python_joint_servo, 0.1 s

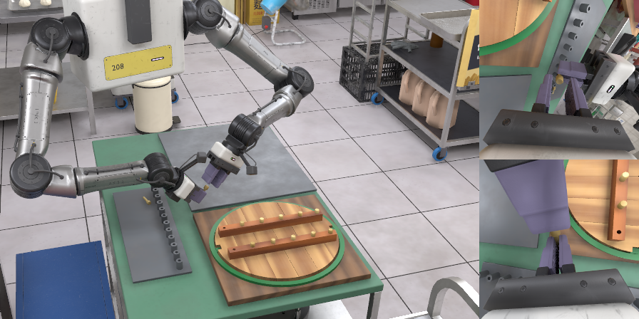R joints 41 29 -85 110 53 -43 -13, 340 51 954, 0 71 -71, 100 0 0, 6. L joints 28 47 -62 123 65 -56 59, 341 94 992, 0 -64 -77, 0 -77 64, 24. Torso joints 595. Base. Camera 1705 -666 1982, -73 46 -51, 52 85 1
right.servo_j([0.714, 0.504, -1.478, 1.927, 0.924, -0.746, -0.231])
right.gripper.move(0.006)
left.servo_j([0.487, 0.824, -1.088, 2.149, 1.129, -0.980, 1.038])
left.gripper.move(0.024)
torso.move(0.595)
base.move(0.000, 0.000, 0.000)

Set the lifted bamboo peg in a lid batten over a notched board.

right.servo_j([0.714, 0.505, -1.478, 1.928, 0.924, -0.747, -0.231])
right.gripper.move(0.000)
left.servo_j([0.481, 0.797, -1.100, 2.125, 1.109, -0.977, 1.035])
